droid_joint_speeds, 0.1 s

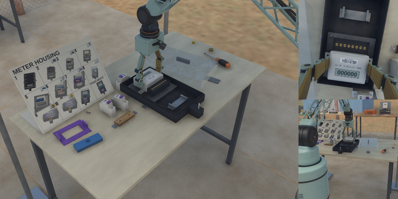R joints 0 54 80 0 45 0, 951 -5 70, 0 0 -100, 0 100 0, 124. Torso joints 158. Camera 82 963 966, 52 -58 -62, -74 -67 0

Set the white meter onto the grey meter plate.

[0.00, 0.03, 0.02, 0.00, -0.05, 0.00, 0.35, 0.000]
